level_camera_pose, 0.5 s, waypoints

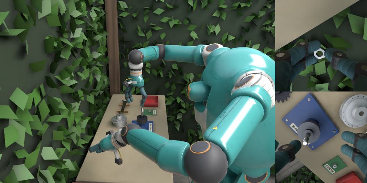R -12 494 1048, -1 100 -1, -77 0 64, 62, tips 0 -40 145, 12 39 147, -12 39 147. L -170 559 742, -63 61 48, -71 -22 -67, 6, tips 0 13 145, 12 -9 147, -12 -12 146. Base. Camera 652, 0 39 92, 100 1 0
R497624512499600499423500564062t500500500i500500500m500500500 L457640436437561548429478433006t500500500i500500500m500500500 B500500500

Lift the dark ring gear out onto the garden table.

R505624509500600499422501563068t500496500i500503500m500503500 L457640436437561548429478433000t500492497i500506497m500507497
